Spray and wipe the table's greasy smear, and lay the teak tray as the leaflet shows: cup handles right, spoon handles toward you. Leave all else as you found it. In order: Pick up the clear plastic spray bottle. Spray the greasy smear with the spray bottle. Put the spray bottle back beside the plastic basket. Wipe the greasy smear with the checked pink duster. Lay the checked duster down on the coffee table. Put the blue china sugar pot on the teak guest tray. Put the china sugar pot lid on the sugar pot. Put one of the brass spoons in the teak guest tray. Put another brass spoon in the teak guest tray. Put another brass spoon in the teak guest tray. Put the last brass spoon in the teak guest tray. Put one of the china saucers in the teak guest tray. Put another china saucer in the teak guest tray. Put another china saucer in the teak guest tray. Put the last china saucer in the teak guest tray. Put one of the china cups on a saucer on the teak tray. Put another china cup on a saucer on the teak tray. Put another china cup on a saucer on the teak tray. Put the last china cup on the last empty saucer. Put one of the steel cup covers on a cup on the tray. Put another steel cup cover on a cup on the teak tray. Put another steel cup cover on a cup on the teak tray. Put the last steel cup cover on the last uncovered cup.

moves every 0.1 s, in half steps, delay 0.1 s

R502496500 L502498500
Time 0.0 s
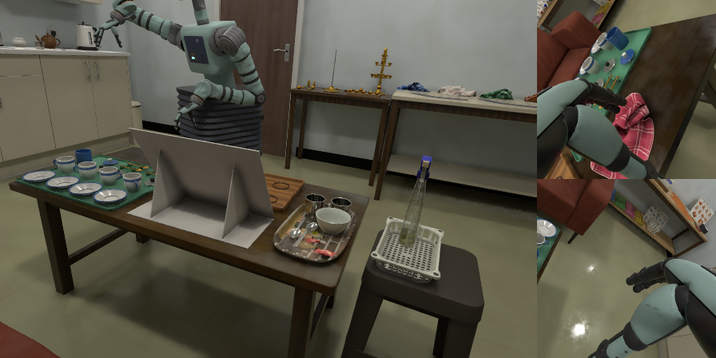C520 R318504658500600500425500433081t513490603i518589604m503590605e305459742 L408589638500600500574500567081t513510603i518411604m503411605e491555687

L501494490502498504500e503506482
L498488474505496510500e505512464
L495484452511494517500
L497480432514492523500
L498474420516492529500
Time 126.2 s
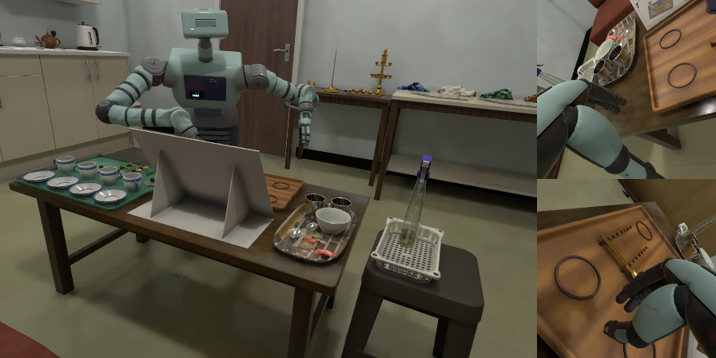C520 R442610567501600500596499473022t513522604i518557606m503556605e345566578 L543584589500600500489500599081t513511603i518411604m503411605e557555684

R430498519502532502500
R439498518502528502500
R455498513500522502500
R469498510500514502500
R484496505500508500500
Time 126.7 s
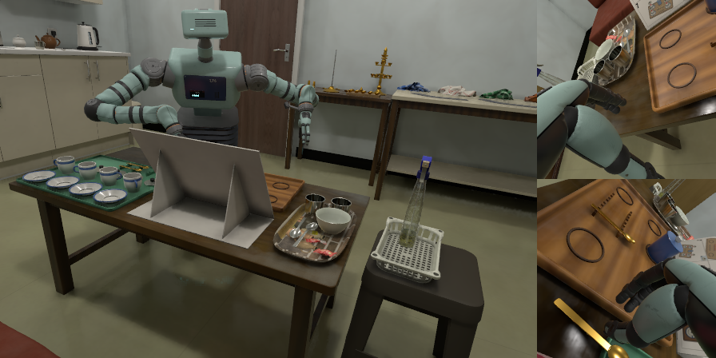C520 R425609572500600500585500447022t513522604i518557606m503556605e330566588 L543584590500600500489500599081t513511603i518411604m503411605e557555683

hold
hold
R500506502494500504500
R502512504488504505500
R504518504484506505500
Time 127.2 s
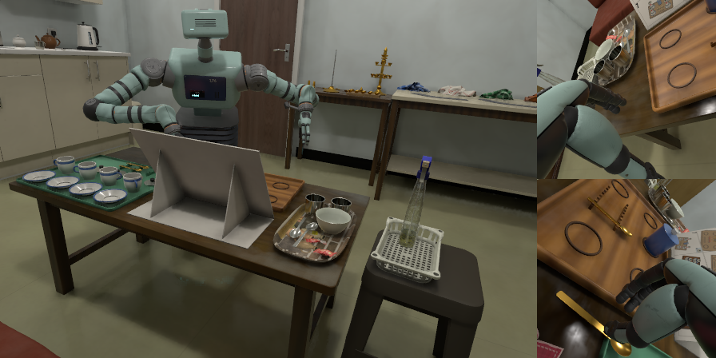C520 R422610572499600498583499444022t513522604i518557606m503556605e329567589 L543584589500600500489500599081t513511603i518411604m503411605e557555683

R504522506481506507500
R502522506483506507500
R502520504486504505500
R502520502
R500522502496502500500
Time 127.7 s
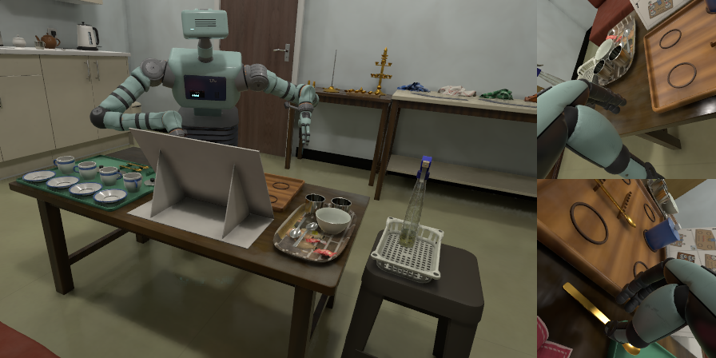C520 R423616572493598484580495440022t513522604i518557606m503556605e333575593 L543584589500600500489500599081t513511603i518411604m503411605e557555683

R498520502498502500500
R498516502
R500508502
hold
hold
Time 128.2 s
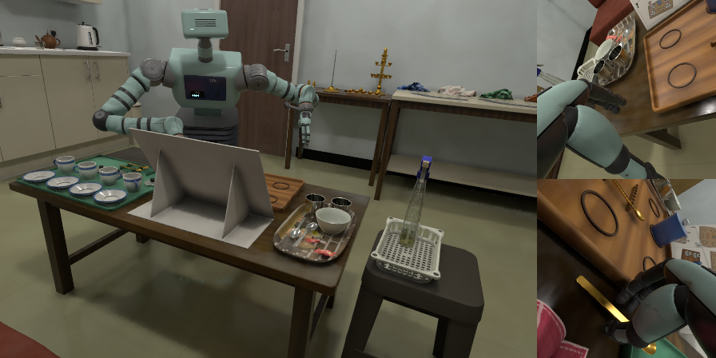C520 R423622573493598482579495439022t513522604i518557606m503556605e333578596 L543584589500600500489500599081t513511603i518411604m503411605e557555683

Rt500502500i500496500m500497500
Rt500504500i500494500m500495500
Rt500504500i500494500
Rt500504500i500494500m500495500
Rt500503500i500494499m500495500
Rt500503500i500494499m500495500
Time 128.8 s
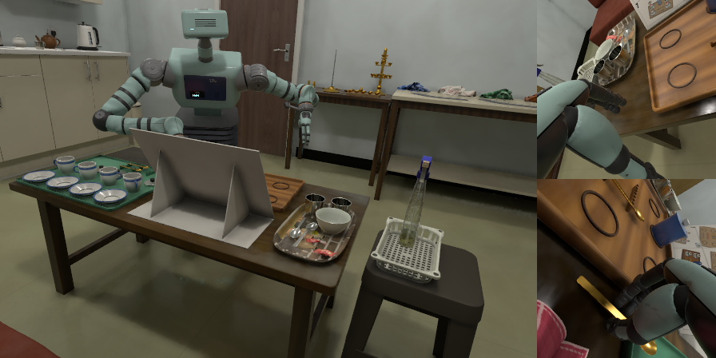C520 R423622573493598482579495439012t513526604i518550606m503551605e333578596 L543584589500600500489500599081t513511603i518411604m503411605e557555683

Rt500503500i500494500m500495500
Rt500499500i500501500m500495500
Rt500501500i500499500m501499500
Rt500504499i500498499
Rt500505499i500497499m500500499
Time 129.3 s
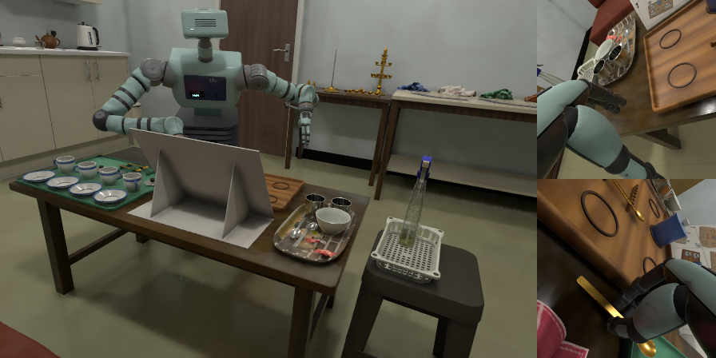C520 R423622573493598482579495439007t513526605i518546606m503545606e333578596 L543584589500600500489500599081t513511603i518411604m503411605e557555683

hold
hold
R498488500
R498478500502500498500
R498474500506500494500
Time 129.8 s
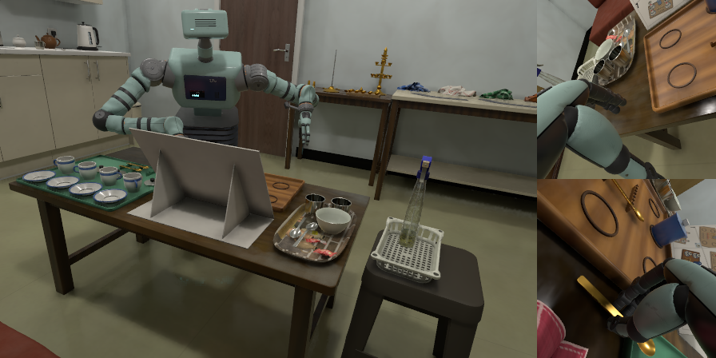C520 R423621572493598482579495439006t513527604i518546605m503546605e333578596 L543584589500600500489500599081t513511603i518411604m503411605e557555683

R498476500511500493500
R498474500515500489500
R498474500515500487500
R498478500513500489500
R498484500509500493500
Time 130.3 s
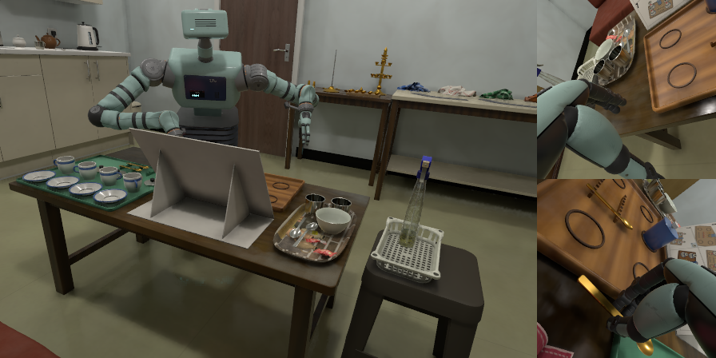C520 R423615572501600492579495439006t513527604i518546605m503546605e330573594 L543584589500600500489500599081t513511603i518411604m503411605e557555683

R498490500504500496500
hold
hold
hold
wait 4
R508498499500498500500
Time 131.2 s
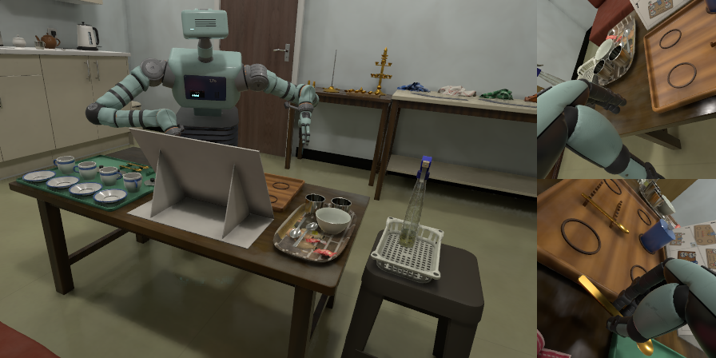C520 R423613572504600497579495439006t513527604i518546605m503546605e329571593 L543584589500600500489500599081t513511603i518411604m503411605e557555683

R520498497
R524498496500498500500
R524496496500496500500
R524496498
R524496498500498500500e525500484
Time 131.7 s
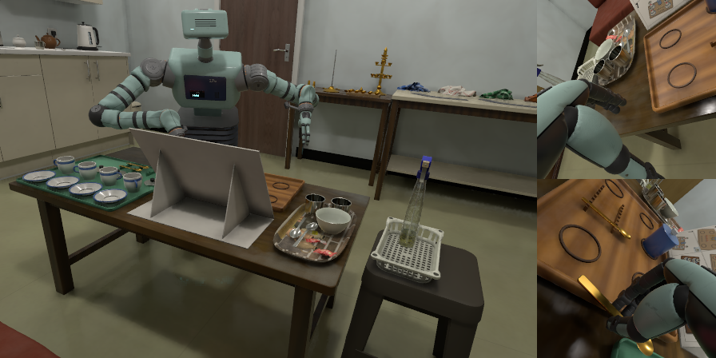C520 R428613571504600497580495440006t513527604i518546605m503546605e333572590 L543584589500600500489500599081t513511603i518411604m503411605e557555683

R524496496500498500500e525500482
R522496496500496500500
R522496496
R524496496500498500500
R528496496500496500500
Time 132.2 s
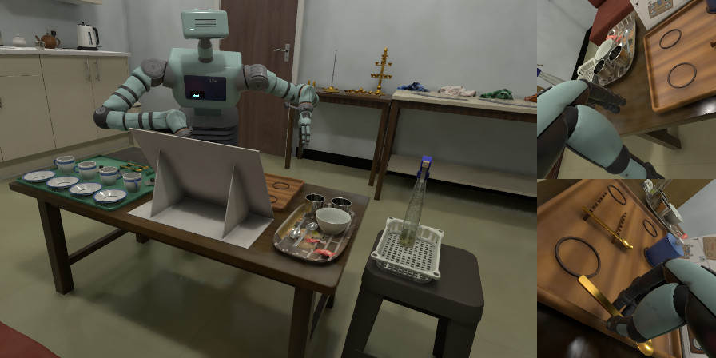C520 R435613570504600498582496442006t513527604i518546605m503546605e340573587 L543584589500600500489500599081t513511603i518411604m503411605e557555683

R532498494500496500500
R551496492500494500500
R569496487500492500500
R585496484500490500500
R595496483500490500500
